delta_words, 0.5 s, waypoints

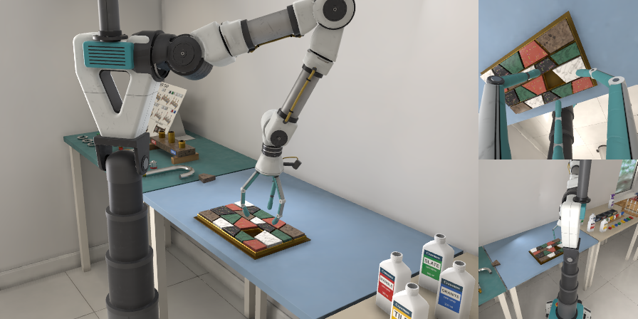R 78 658 1463, -9 99 10, -40 6 -92, 87, tips 0 -50 199, 43 25 200, -43 25 200. Base. Camera 752, 0 31 95, 100 0 0

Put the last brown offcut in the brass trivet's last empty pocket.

R left 99 down 21 away 157 tipaway 24 ccw 18 tipleft 22 open 1t500500501i500500500m500500500 B500500500
